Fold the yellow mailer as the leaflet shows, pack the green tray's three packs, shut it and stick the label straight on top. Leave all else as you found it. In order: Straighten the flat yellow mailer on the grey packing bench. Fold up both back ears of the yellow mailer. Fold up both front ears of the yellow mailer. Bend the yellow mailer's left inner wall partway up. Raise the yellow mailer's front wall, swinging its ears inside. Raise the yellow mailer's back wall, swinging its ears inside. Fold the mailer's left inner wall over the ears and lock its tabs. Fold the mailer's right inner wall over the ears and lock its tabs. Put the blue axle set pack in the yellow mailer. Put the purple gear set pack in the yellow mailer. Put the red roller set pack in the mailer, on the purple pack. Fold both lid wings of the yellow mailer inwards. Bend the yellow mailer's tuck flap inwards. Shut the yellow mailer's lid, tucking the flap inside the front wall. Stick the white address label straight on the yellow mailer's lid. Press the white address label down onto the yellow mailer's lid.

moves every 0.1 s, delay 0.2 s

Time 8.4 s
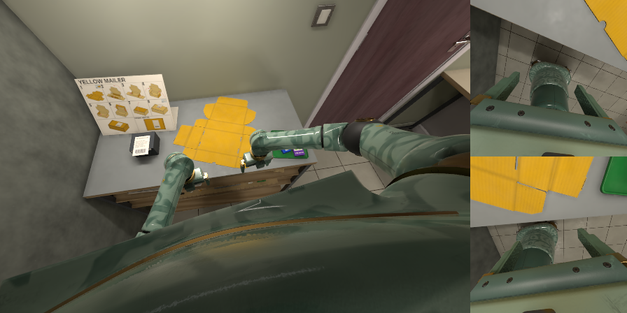C562 R525680334500600499596500529110e582586314 L457674309499600500595501530110e446613238

hold
L500499501
L501497506501502499500
L503493514502505498500e492497512
L505487523502507498500e485495521
L505483529502509498500e482492529
L504478534503512497500e478488534
R500499500 L500474537503513497500e474482538
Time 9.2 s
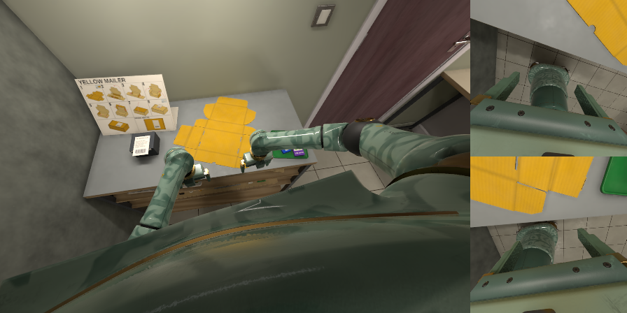C562 R525680334500600499596500530110e582586314 L458671315501600502597498524110e443612243

L495470538502513498500e471476543
L489467537500512499500e470470544
L482465535499511501500e469465543
L475462532499509502500e469460540
L469460529498506502500e470456535
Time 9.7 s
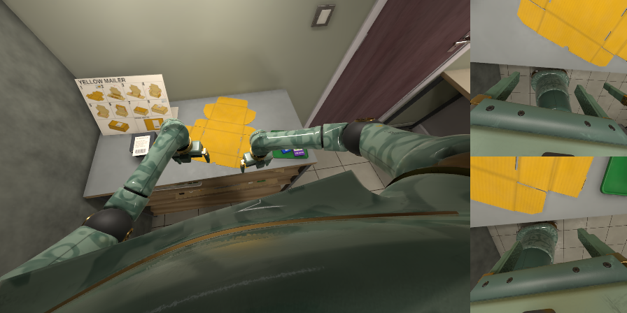C562 R525680334500600499596500530110e582586314 L457657335505600505600494501110e429601264

L465457527498504502500e473453531
L464457523498502502500e476454525
L465458520498499502500e480457520
L468461516e483461515
L473466512499498501500e486467510
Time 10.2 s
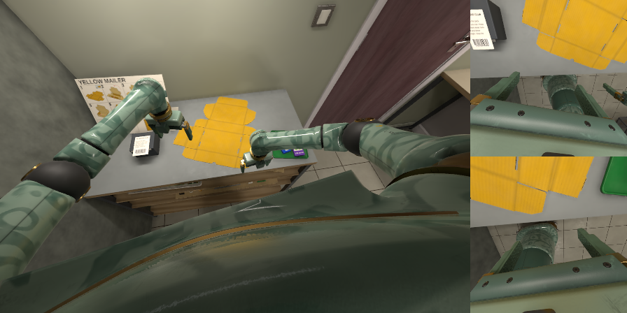C562 R525681334500600499596500530110e582587314 L440635350502600501600499490110e414577282

L479473509500497501500e490475506
L486482505e493484503
L494490502
L498497500
hold
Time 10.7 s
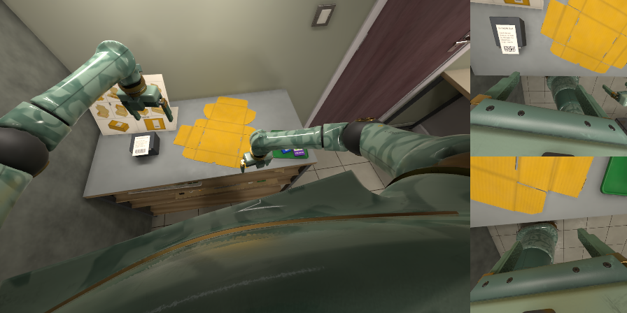C562 R525680334500600499596500530110e582586314 L427619356500600500600500494110e407561287

hold
R495480507500503500460
R489459515500507500460
R487451519500508500460
R486452519500508500460
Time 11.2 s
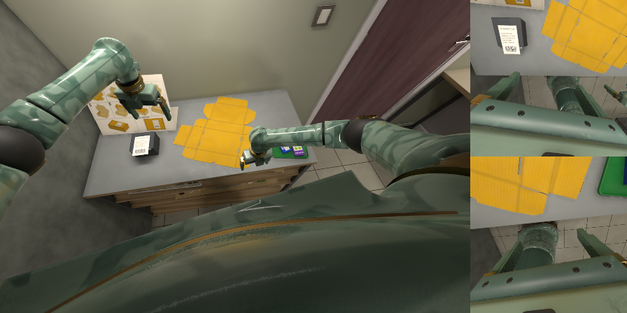C562 R524674336500600499596500526092e582585315 L426618357500600500600500494110e406561287

R487452519500508500460
R487452519500508500462
R487452518500508500500
R487451518500508500500
R487452518500508500500
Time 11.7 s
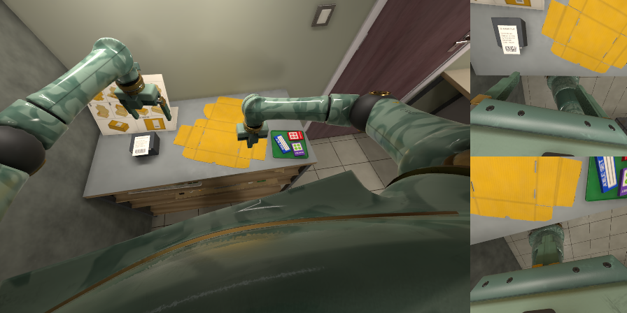C562 R516648347500600500599500512000e582574323 L427618356500600500600500494110e406561287

R486452519500507500500
R486452519500507500500
R488455517500507500500
R493472510500505500500
R497490503
